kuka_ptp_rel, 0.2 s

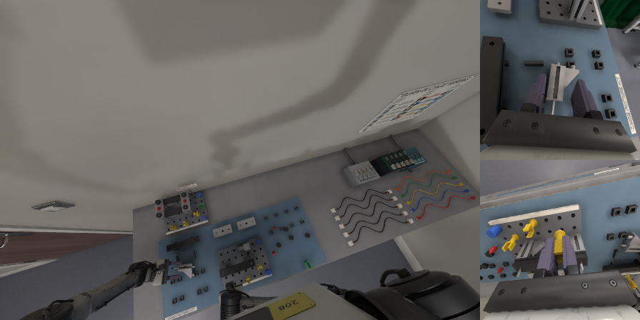R joints -17 5 -73 94 -15 -85 75, 23 73 147, 0 -1 -100, 2 100 -1, 12. L joints 27 48 -111 62 -12 47 -158, 172 316 75, -23 -78 -57, -97 23 8, 44. Torso joints 744. Base. Camera 218 -19 1011, 41 -13 -90, -30 -95 0

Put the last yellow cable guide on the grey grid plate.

R: PTP_REL {A1 0.56, A2 -0.69, A3 0.64, A4 -5.06, A5 0.28, A6 4.26, A7 0.39}
R: GRIP(0.4)
